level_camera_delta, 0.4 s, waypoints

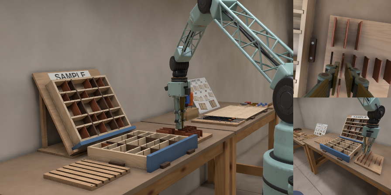R 176 385 1891, 0 100 0, 56 0 83, 16. Camera 477, 0 12 99, 100 2 0

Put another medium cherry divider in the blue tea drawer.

R500535500500500500500
